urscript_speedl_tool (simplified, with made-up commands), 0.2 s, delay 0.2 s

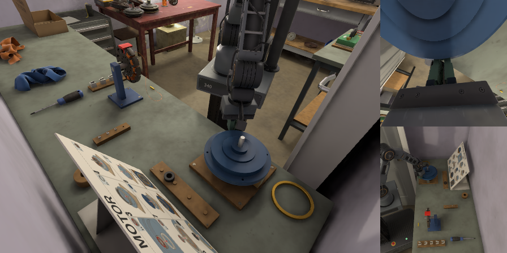R 164 456 500, 0 100 0, -100 0 -7, 8. Base. Camera 547, 4 68 73, 100 -5 0

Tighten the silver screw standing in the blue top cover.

speedl(in_tool([-0.005, 0.000, -0.007, 0.00, 0.00, -0.05]), a=5)
rq_move(193)
set_base([0.000, 0.000, 0.00])
